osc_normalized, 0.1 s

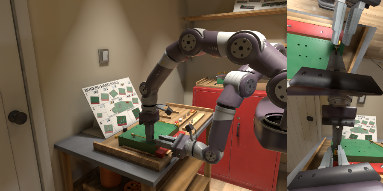R 490 137 90, 100 1 0, 1 -97 24, 19. L 544 133 88, 0 0 -100, -1 100 0, 3. Base. Camera 87 855 494, 54 -81 -24, -83 -55 -3

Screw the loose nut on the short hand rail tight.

[0.000, -0.019, -0.052, 0.000, 0.000, 0.000, 0.60, 0.000, 0.000, 0.000, 0.000, 0.000, 0.000, 1.00, 0.000, 0.000, 0.000]
